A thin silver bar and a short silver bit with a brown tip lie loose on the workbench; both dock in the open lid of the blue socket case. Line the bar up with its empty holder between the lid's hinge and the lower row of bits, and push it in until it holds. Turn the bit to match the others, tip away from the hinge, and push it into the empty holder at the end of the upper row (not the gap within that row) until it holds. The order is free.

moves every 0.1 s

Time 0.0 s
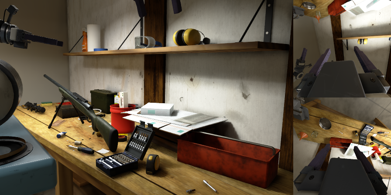C509 R507477389525590535421498561080e424432339 L425487472598517511489501599080e386431411

L500500500500500500460
R502506503500499500500 L501506502501502502460
R506514508499498500500 L503516504502505506470
R511527516496492501500 L505524506506510513500
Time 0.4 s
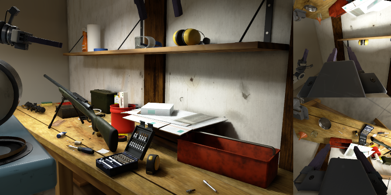C509 R508479390525590535420498560080e425432339 L425490472597521508492499600035e385431413

R516538523492484501500 L506528507511516521500
R519545526489476500500 L506528507517520526500
R519547527487472498500 L505528507520523528500
R519546526488470497500 L504527507522524528500
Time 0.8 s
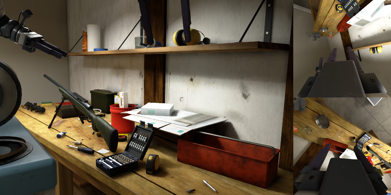C509 R514493399517594529408504538080e437431344 L427499474588547493517483597035e383431417

R518544525488469496500 L504526507523524528500
R517543524489469495500 L505525507524524527500
R517541523490469494500 L505524507525524525500
R516540523490469494500 L505523507526525524500
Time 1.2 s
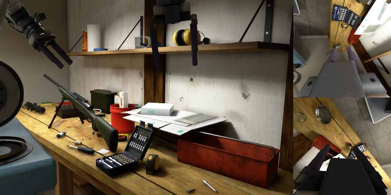C509 R519507406513597522401512504080e449432352 L429507476567573488549469581035e383431417

R516539522491469494500 L505523507526526523500
R516539522491469494500 L505523506526527522500
R516538521492468494500 L505523506526528521500
R515538521492468494500 L505524506526529519500
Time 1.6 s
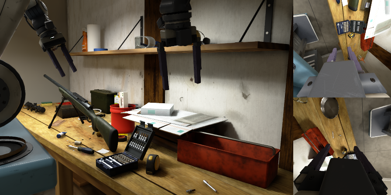C509 R525519413512598516407517468080e459435360 L431515478544590494578465552035e382431417

R515537520492468494500 L506524506525530518500
R515537520492469493500 L506524505525531517500
R515537520492469493500 L506523505525531516500
R515537520493469493500 L506523505525532515500
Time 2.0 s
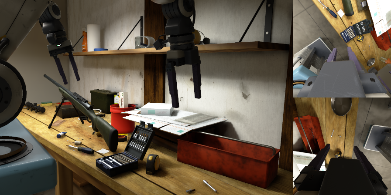C509 R529531420514598512426519436080e467440368 L432523480526596509596473512035e382431417

R515538519493468494500 L506524505524533514500
R515538520493468494500 L506524505523534513500
R515539519493468494500 L507525505522535512500
R515539520493468494500 L507526505521536511500
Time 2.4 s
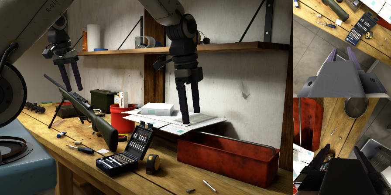C509 R534544426517598510454517413080e474447376 L434531482518595526595490470035e382431419

R515540520493468494500 L508527505520537511500
R516542521493468494500 L508528505518538510500
R516544520493469493500 L509530506516539509500
R518546521493469493500 L512530508515540506500
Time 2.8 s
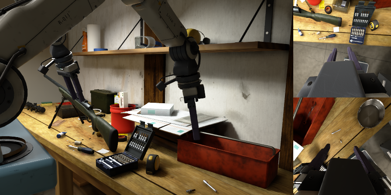C509 R539557433520598509489511401080e480455384 L437540484520591536574510434035e386431423

R518548522493468493500 L517529513513541503500
R516544520494472494500 L516527513510537501500
R513537516496478495500 L512525509505530499500
R511529512497483496500 L507523504501523499500
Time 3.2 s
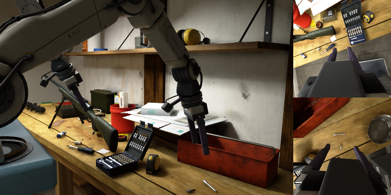C509 R544571439524597509519504402080e486466391 L441549488533587536543519412035e393432432

R509525510497486497500 L504522499499519498500
R509524510497488497500 L503523498498519498500
R511533512498490498500 L506531499496523496500
R515542514499492498500 L509541500493530492500
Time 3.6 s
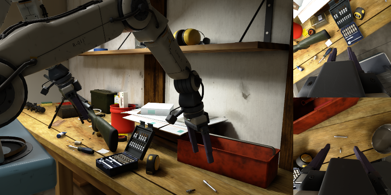C509 R548580443525596509532501405080e489474395 L443558488543587524522516404035e398435442

R516547514 L514549501491535488500
R514544512 L516551501489537484500
R510534508 L518548500488536483500
R508525505 L518544499489535485500
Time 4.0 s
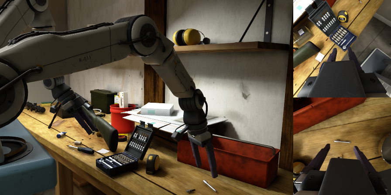C509 R552594446526596510535500406080e493487399 L449574488561579493483504401035e402450469

R505515502 L519542497491527490500
L520541495
R501503500 L520536494
L517528495
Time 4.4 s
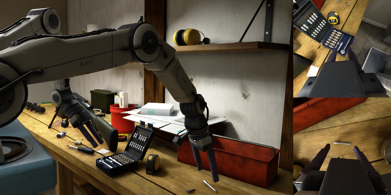C509 R553597447526596510535500406080e494491400 L455586487563574476465499406035e407467483

L511517497
hold
hold
hold
hold
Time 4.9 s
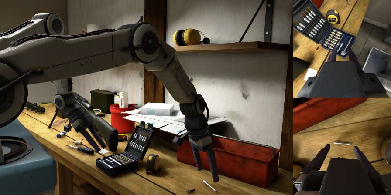C509 R553597447526596510535500406080e494491400 L457589487563574477465500406035e410471485

R501507500500501500500 L500507499
R503515500500502500500 L500513500
R505522500 L500518500
R506525501500502500500 L500519501
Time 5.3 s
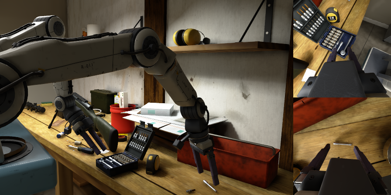C509 R554600447526596509534500406080e495495400 L457593487563574476465499406035e411474486

R506522501500502500500 L500517500
R505519501 L500515500
R503513501 L500512500
R502508500 L500510500
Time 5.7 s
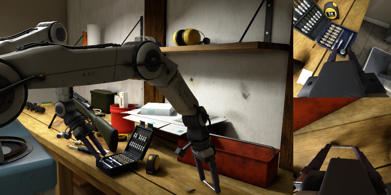C509 R555607447526596509532500405080e496502401 L457598487563574477465500406035e412478488

R501504501 L500509500
L500509500
L500510500
hold
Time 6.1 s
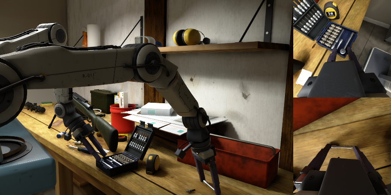C509 R555607447526596509532500405080e496503401 L457598487564573476465500406035e411479489

hold
hold
R501502500500500500460
R501502500500500500460 L500511500
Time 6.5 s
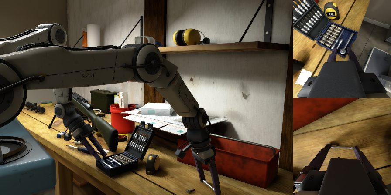C509 R556607447526596509532500405071e496503401 L457598487564573476465500406035e411480489

R501502500500500500460
R500502500500500500490
R500502501500500500490
R500502501500500500490
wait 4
R494491497
R486479494
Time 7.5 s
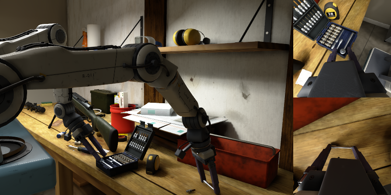C509 R555607447526596509532500405071e496502401 L457598487564573476465500406035e411480489

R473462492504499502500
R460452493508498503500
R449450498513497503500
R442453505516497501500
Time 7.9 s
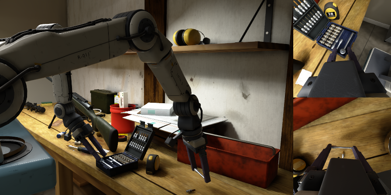C509 R544594445524596516534508406071e491482398 L457598487564573476465500406035e411480489

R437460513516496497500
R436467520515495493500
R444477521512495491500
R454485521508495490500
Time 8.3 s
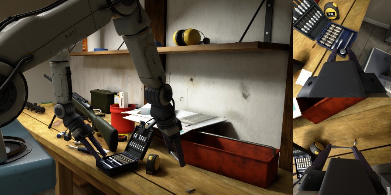C509 R524582450528590534539522411071e480465396 L457598487564573476465500406035e411480489

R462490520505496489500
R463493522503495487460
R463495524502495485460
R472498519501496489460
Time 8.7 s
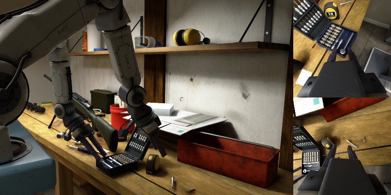C509 R512579456538583541547521414022e470462400 L457598487564573476465500406035e411480489

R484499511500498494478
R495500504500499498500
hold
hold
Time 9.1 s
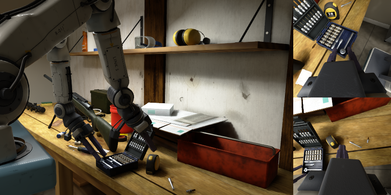C509 R508579459542581542550518415000e466462402 L457598487564573476465500406035e411480489

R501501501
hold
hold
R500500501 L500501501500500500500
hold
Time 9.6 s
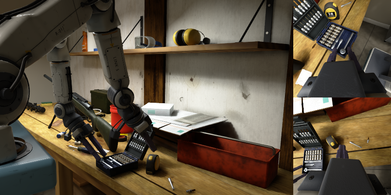C509 R508579459541581542550518415000e466462402 L457598487565572476465500406035e411480489

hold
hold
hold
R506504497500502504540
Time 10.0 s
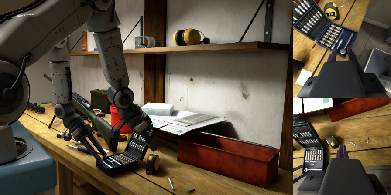C509 R508579459541581542550518415000e466462402 L457598487565572476465500406035e411480489

R512508495500504510540
R517512493499508519540
R519513493498510526540
R519513493496510530540
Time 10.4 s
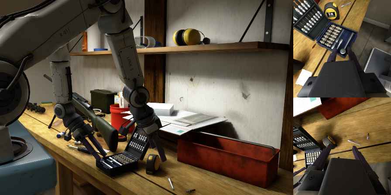C509 R513582457527589538538526411080e472464400 L457598487565573476465500406035e411480489

R519513492493510532500
R519514492489509532500
R519515491486509531500
R518517490482508528500
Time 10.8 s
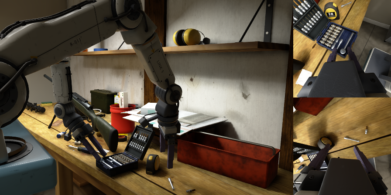C509 R519587455498597525519525405080e484473399 L457598487565573476465500406035e411480489

R518519489480507524500
R516520490479506519500
R514521491479505513500
R509520493484503508500
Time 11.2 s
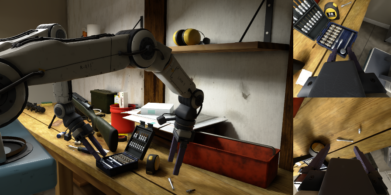C509 R524593452478598504509506401080e493494402 L457598487564573476465500406035e411480489

R505519495490502504500
R502514497
hold
hold
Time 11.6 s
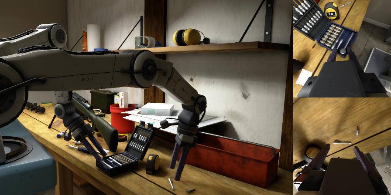C509 R525598451476597498507500400080e494506404 L457598487564573476465500406035e411480489

hold
R500500500
hold
hold
R499500502498500496460
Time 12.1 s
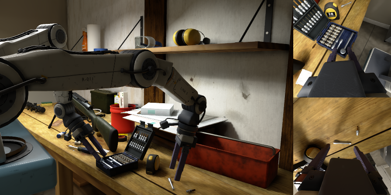C509 R525598451476597498507500400080e494506404 L457598487564573476465500406035e411480489

R497501504496500490460
R496503506494500482460
R495504506494500476460
R496504507497499472460
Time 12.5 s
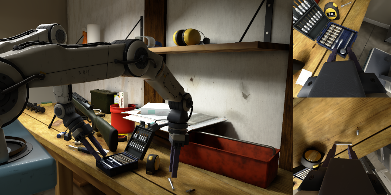C509 R524599453495600492506492401022e489500407 L457598487565573476465500406035e411480489

R496505507501497471500
R496508507506495473500
R495512506510494477500
R495515505510495485500
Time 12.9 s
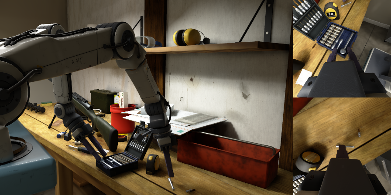C509 R523602454525597498509496400000e480489411 L457598487565573476465500406035e411480489

R496516503
R498513502
R499511500501499499500 L501501500
R498507500
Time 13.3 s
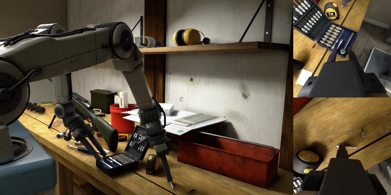C509 R522605455529596503511500401000e478489412 L457598487564573476465500406035e411480489

R496505500
R494505499
R494505499 L500501500
hold
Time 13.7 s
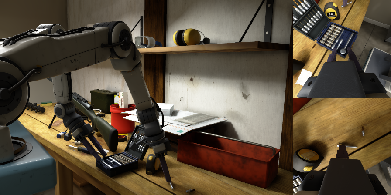C509 R521606455530595504511500401000e478489412 L457598487564573476465500406035e411480489

hold
R498502500
R500498500
R500492500
